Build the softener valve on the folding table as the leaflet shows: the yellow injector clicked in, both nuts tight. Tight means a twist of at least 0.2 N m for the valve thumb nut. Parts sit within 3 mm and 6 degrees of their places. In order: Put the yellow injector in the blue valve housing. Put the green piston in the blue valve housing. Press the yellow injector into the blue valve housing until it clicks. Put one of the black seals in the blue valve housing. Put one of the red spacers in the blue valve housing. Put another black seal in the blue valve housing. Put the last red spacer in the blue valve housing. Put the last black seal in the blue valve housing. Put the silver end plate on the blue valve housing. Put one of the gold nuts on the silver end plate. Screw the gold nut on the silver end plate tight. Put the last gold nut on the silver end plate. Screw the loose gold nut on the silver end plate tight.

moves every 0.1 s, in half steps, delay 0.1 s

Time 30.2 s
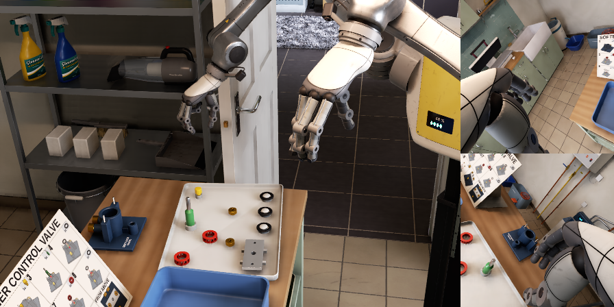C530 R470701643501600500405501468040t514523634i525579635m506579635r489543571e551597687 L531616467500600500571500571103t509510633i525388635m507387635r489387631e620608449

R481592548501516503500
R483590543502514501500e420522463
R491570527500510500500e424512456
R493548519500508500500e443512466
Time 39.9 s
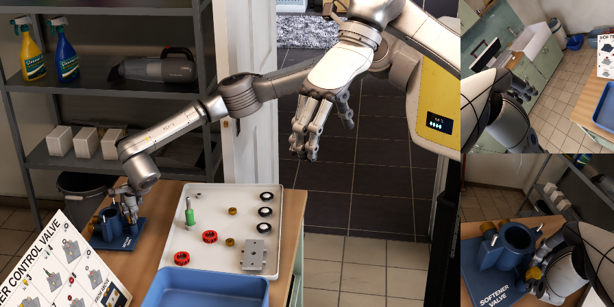C530 R418757615496600497461501592012t516536633i526565635m506563634r489547560e501672633 L531616467500600500571500571103t509510633i525388635m507387635r489387631e620608449

R504508502t504538482
R504508502t504538482i496476490
R505510503500502500500t504538481i499475489
R505514503t503538481m502485493
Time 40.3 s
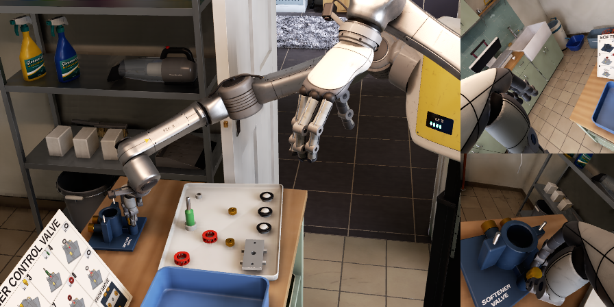C530 R417758614495600497461501592011t516536633i521566635m504561634r489547560e501673632 L532616467500600500571500571103t509510633i525388635m507387635r489387631e620608449

R506516501t503538481i503474489m502486493
R506516501t503539481m502487494
Rt502539481
Rt505540480i503477491m500484492
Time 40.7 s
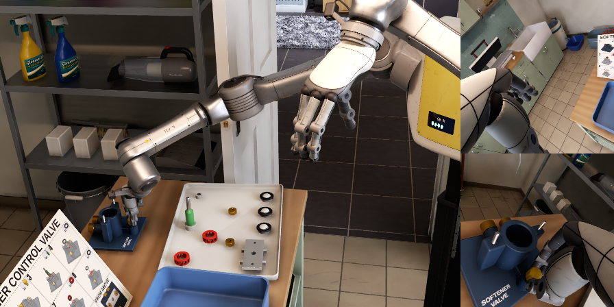C530 R417758615495600498462500592012t516535633i519566635m505561633r489547560e501673630 L532616467500600500571500571103t509510633i525388635m507387635r489387631e620608449

Rt505540480
Rt503531487i502481493m500488494
R505506503t501511497i498494498m501496498
R505498503t500499500i496501500m501500500
